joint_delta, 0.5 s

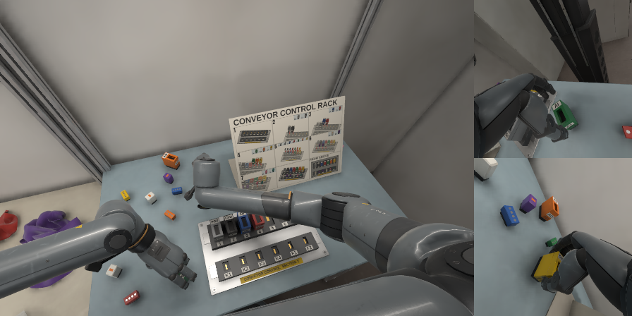R joints 35 19 -67 79 -3 -63 47, 585 -5 927, 15 -31 -94, 91 41 1, 50, tips 16 15 123, 27 81 125, 6 81 124, -13 40 65. L joints 28 71 -66 135 87 -59 -70, 269 127 972, -1 0 -100, 62 79 0, 76, tips 17 0 123, 28 -93 125, 6 -93 124, -13 -40 66. Torso joints 851. Base. Camera 124 -15 1599, 61 -13 -79, -20 -98 0

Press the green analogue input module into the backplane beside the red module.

R501506506519505486492484t505546484i498475495m500475493r500500495 L500500500501499500501500t500500500i500499500m500500500r500500500 B500500500
